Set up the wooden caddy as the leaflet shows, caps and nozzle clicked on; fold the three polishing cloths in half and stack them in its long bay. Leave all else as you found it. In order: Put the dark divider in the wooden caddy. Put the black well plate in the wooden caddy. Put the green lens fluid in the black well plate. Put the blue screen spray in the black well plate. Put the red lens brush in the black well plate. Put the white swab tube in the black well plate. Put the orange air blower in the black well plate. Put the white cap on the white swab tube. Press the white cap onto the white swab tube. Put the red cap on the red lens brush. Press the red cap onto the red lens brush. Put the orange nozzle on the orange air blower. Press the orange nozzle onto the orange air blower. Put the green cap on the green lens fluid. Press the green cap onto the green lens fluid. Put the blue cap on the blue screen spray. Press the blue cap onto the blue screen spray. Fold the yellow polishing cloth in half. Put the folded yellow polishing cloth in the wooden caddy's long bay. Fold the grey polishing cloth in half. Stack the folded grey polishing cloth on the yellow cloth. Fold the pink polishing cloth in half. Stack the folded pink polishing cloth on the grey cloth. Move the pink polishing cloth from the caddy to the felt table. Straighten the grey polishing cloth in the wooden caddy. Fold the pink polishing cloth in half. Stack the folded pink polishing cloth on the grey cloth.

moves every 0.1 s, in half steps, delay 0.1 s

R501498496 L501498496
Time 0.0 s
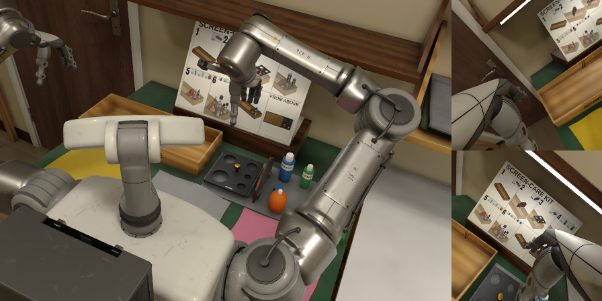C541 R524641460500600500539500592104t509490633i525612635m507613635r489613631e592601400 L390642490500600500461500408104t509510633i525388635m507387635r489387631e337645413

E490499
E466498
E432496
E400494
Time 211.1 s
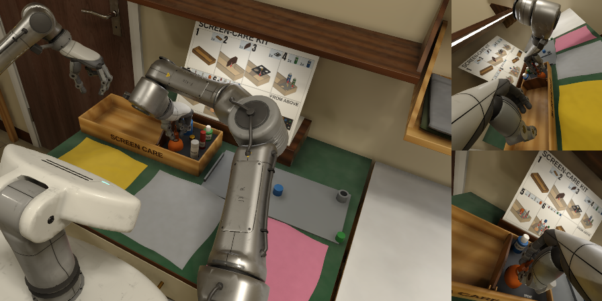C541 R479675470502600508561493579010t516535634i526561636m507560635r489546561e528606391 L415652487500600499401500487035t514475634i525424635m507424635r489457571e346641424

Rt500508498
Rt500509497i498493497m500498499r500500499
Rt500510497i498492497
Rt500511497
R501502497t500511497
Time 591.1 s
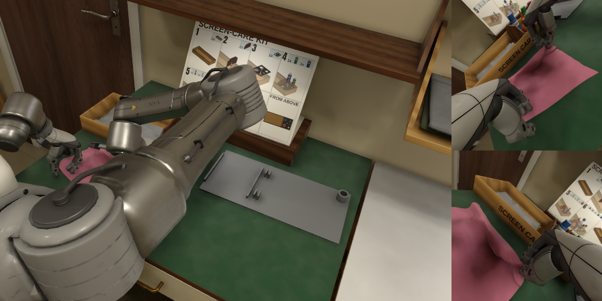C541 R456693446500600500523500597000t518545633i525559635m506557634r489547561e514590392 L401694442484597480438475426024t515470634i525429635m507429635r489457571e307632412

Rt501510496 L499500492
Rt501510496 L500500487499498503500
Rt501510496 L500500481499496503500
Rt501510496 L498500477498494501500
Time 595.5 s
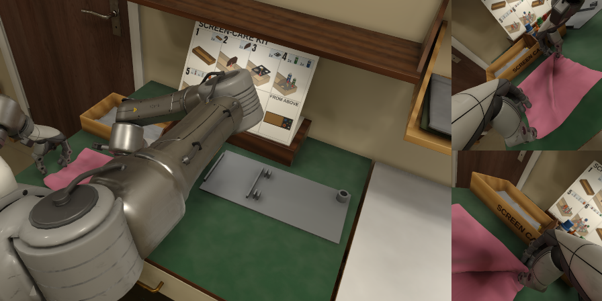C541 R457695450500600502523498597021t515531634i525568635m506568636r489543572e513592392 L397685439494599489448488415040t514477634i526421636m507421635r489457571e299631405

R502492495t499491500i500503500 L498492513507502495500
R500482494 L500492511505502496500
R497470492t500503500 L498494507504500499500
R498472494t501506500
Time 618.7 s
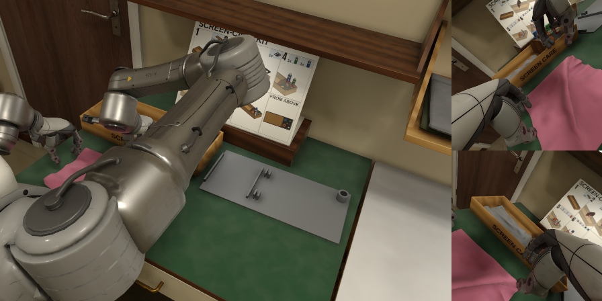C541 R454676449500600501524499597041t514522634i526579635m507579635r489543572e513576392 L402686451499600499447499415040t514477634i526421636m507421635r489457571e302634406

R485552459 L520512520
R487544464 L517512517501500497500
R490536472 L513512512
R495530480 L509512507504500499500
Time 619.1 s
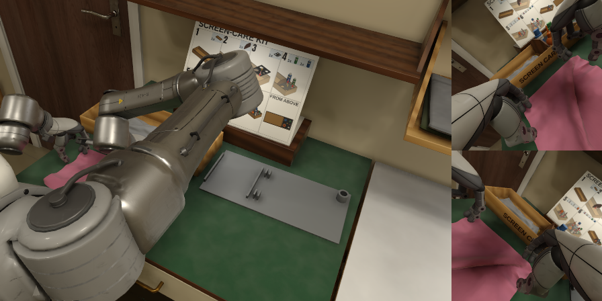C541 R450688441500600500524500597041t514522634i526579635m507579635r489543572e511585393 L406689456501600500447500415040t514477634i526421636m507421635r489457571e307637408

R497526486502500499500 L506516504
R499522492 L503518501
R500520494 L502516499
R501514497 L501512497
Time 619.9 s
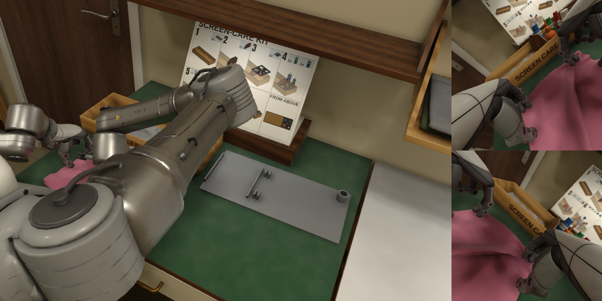C541 R450695439500600501524499597041t514522634i525579635m507579635r489543572e510591394 L407695457501600501447502415040t514477634i526421636m507421635r489457571e309641406

L499500498m500499500
Rm500500501
Lt500501500
Rt500501501i500499501 Lt500499500i500502500m500502500
Rt500502500r500500499 Lt500496500r500500499
R502502499t500506499i500497499m500497499r500500497 L502500499t500494499i499504499m500503499r500500497
Rt501507499i500497499m500496499 L503500501t500494499
R502502499502500499500i500497499r500500497 Lt500495499i499503499m500502499r500500497
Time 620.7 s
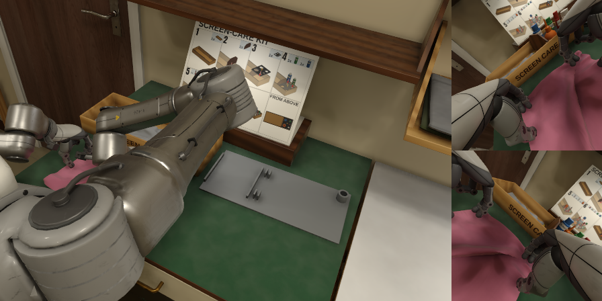C541 R450695439500600501524499597036t514525634i525577635m507577635r489543570e510591394 L407695457501600501447502415034t515474634i525424635m507423635r489457569e309641406

R503500501t500504500r500500497 L503498501i500502500m500501500r500500497
Rt500503500m500499500r500500497 Lt500497500r500500497
R503502501t500504499i500498500m500499500r500500497 L503498501502500499500t500498500m500501500r500499497
R503500501t500504499m500499500r500501498 Lt500498500i500501500
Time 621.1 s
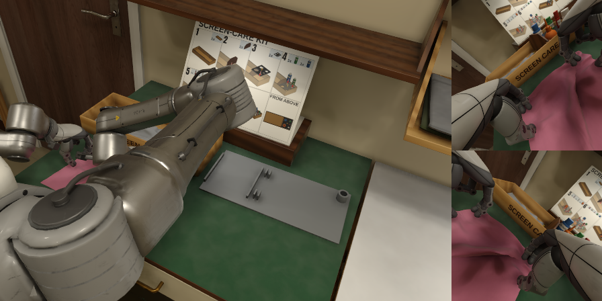C541 R450695440501600502524498597031t515527634i525575635m507574634r489543566e509591394 L407695457501600501447502415029t515471633i525426635m507425634r489457566e309641406

R503500501m500499500r500501498 L503498501t500497500i500502500m500502500
R503500501502500499500t500502500r500501499 Lt500497500r500499499
R503500501t500502500i500499500m500499500r500501499
R503500501t500502500 L502500499t500497499i500502500m500502500
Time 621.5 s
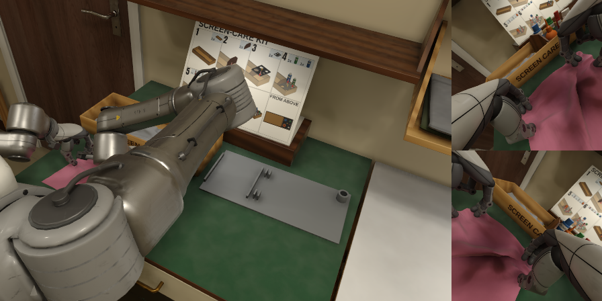C541 R450695440501600502524497597027t515530633i525573635m507573634r489545564e509591394 L408695458501600502447502415026t515469634i525428635m507427634r489455564e309641406

R503500501503500501500t500502500i500499500m500499500 L503500501t500497499
R503500501t500502500 Lt500497499
Ri500499500 Lt500498500i500501500m500501500
Rm500499500 Lt500498500i500501500m500501500
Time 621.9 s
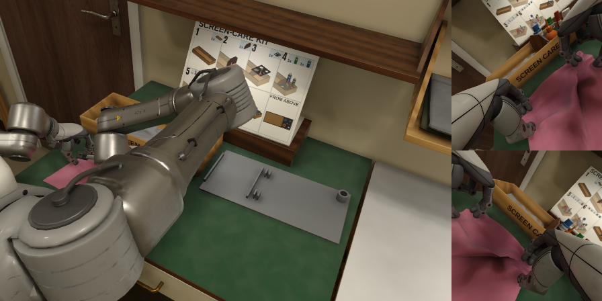C541 R450695441500600503524497597026t515530633i525572635m506572634r489545564e510591394 L408695458501600502447502415022t516467633i525429635m507428634r489455564e310641407

Rt500503499 Lt500498500
Lt500498500i500501500m500502500
Ri500499500 Lt500498500i500501500
Rt500502500 Lt500498500i500501500
Rt500502500 Lt500498500i500502500m500502500
Rt500502500
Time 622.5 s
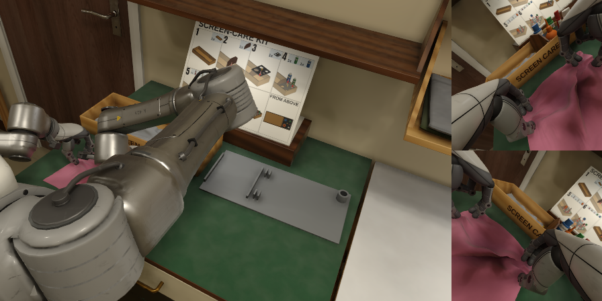C541 R450695441500600503524497597023t516531633i525571635m506571634r489545564e510592394 L408695458501600502447502415018t516465633i525431635m507431634r489455564e310641407

Rt500503500m500499500 L502498499t500497500i500502500
R502500499t500503500i500499500 L502498499502500499500t500497499i500502500m500502500
R503500501t500503500 L503498501t500497499i500502500r500500499
R503500503t500503499i500499500m500499500r500500499 Li500502500m500502500
R503500503502500499500t500503499i500499500m500498500 L503498501t500498500
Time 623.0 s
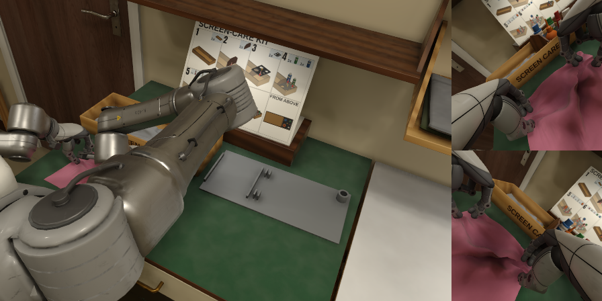C541 R451695441500600503524497597021t516533633i525570635m506570634r489545564e510591394 L408695459501600503447503415013t517462633i525434635m507433634r489455563e310641407

R503500501i500499500 Lt500498500m500501500
R502500499t500502500 L502498499t500498500i500501500m500501500
R503500501t500502500i500499500 L502498499t500498500i500502500m500502500
R503500501502500499500t500502500 L503498501t500498500
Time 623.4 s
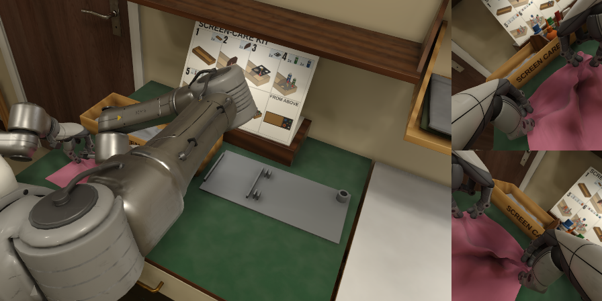C541 R451695442501600504524496597018t516534633i525569635m506568634r489545563e510592394 L408695459501600503447503415010t517461633i525435635m507434634r489455563e310641407

R503500501t500503500 L503498501t500498500
R503500501t500502500i500499500m500499501 L503498501502500499500t500498500i500502500m500502500
Rt500502500 Lt500498500
Rt500503499i500499500m500499500 Lm500502500
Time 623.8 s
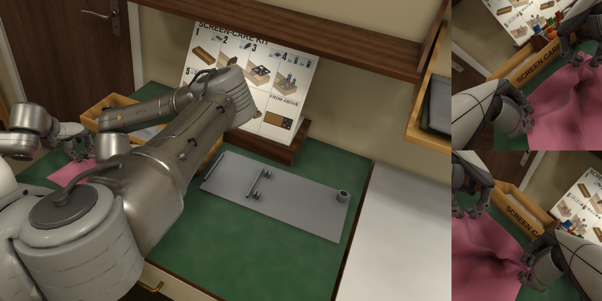C541 R451695443501600504524496597016t516535633i525568635m506567634r489545563e510591394 L408695460502600503447504415005t517459633i525437635m507436634r489455563e310642407

Ri500499500m500499500 Lt500498500i500502500m500502500
Ri500499500
Rt500502500m500499500 Lt500498499i500502499
Rt500502500i500499500 L501498497t500498499i500502499m500501499
Rt500502500 L499494498t499500500i500501500m500501500r500500501
Rt500503500i500498500m500499500 L500488500t499503501i500498501m500499501r500501505
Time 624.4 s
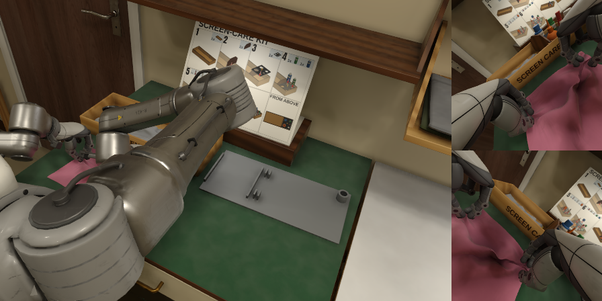C541 R451695443501600504524496597013t516537633i525566635m506566634r489545563e510592394 L408695460502600503447504415001t518456633i525440634m507439634r489455563e310641407

R502502499t500503500r500501499 L500482500501500497500t498509502i500493501m500494502r500501506
Rm500498500 L500478500t499505501i500497500m500498501r500501506
Rt500504499i500498500 L499478496504500499500t499506501i500495500m500496500r500501504
R502502499t500504499m500498500 L497478492506500498500t500501500i501500500m500499500e492490503
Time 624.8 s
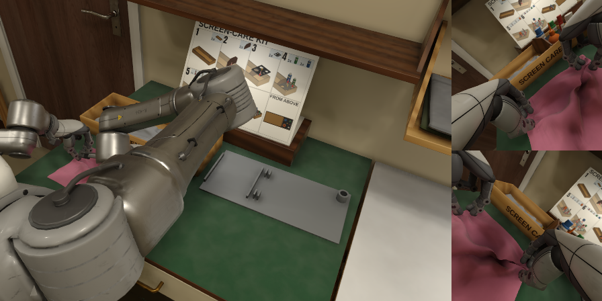C541 R451695443501600504524496597010t517538633i525565635m506564634r489546562e510592394 L408692460503600504447505415011t516463634i525435635m507436636r489456569e309640407

Rt500504499 L496482489t499504500i500496500m500496500e489492498
Ri500498500 L495486487503500497500t500501500i500499500m500499500e491498493
Rt500502500m500499500 L497490484505500496500t499504500i500496500m500497500e492502488
Rt500502500 L496494482506500498500t500501500i500499500m500499500
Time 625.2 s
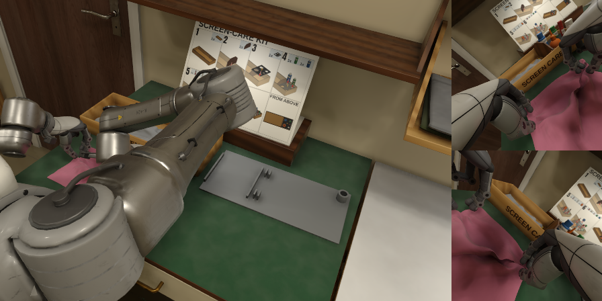C541 R451695443501600504524495597006t517540633i525563635m506563634r489546562e510592394 L407689458505600507447509415017t516466634i525433635m507433635r489457571e306639405

R502502499t500502500m500498500 L495498485504500499500t499504500i500496500m500496500
Rt500503499i500498499 L495500487504500499500t500501500i500499500m500499500
Rt500503499 L497502492504500499500t499504500i500497500m500496500
Rt500503499i500498499 L500504494503500497500t500501500i500499500m500499500
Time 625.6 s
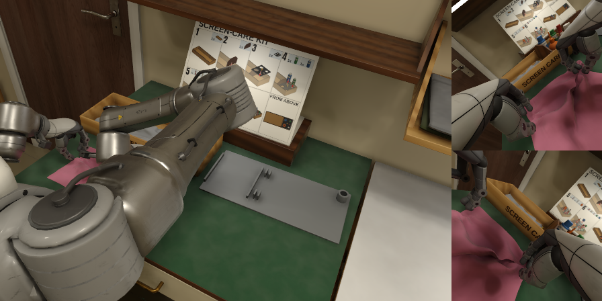C541 R451695443501600504524495597005t517541633i525562635m506561634r489546562e510592394 L406688456506599510447512416023t515469634i526430635m507430635r489457571e305640403

L501504497t499504500i500496500m500496500
Rt500503499 L501504497502500499500t500501500i500499500m500499500
Rt500503499 L502508499t499504500i500497500m500496500
Rt500503499 L502510499t499506500i500494500m500494500
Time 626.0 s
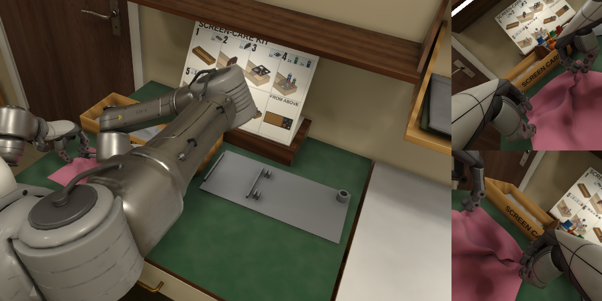C541 R451695443501600504524496597004t517541633i526561634m506561634r489546562e510592394 L406690455508599512448514416028t515472634i526427635m507427635r489457571e304642401

Rt500503499 L502510499t499509500i500491500m500491500
Rt500503499 L502512499t498510500i500489500m500490500
Rt500503499 L499512498t499508500i500492500m500492500
Rt500503499 L499510498
